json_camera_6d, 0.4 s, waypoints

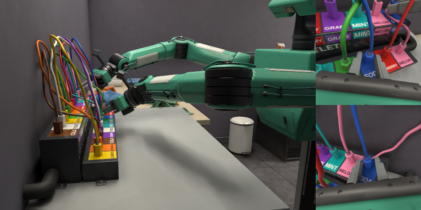R -311 -57 1082, -69 59 -41, -62 -19 77, 29. L -204 26 1011, -84 39 38, 31 -22 92, 29. Base. Camera 335, 0 -97 -23
{"right": {"position": [-0.311, -0.057, 1.082], "rotation": [-0.373, -0.785, -0.495, -0.615, -0.190, 0.765], "gripper": 0.029}, "left": {"position": [-0.204, 0.026, 1.011], "rotation": [-0.446, -0.893, -0.065, 0.310, -0.222, 0.925], "gripper": 0.029}, "base": [0.000, 0.000, 0.000]}

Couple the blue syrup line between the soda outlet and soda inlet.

{"right": {"position": [-0.281, -0.076, 1.101], "rotation": [-0.373, -0.784, -0.496, -0.615, -0.191, 0.765], "gripper": 0.029}, "left": {"position": [-0.180, 0.018, 1.001], "rotation": [-0.446, -0.892, -0.065, 0.310, -0.222, 0.925], "gripper": 0.029}, "base": [0.000, 0.000, 0.000]}
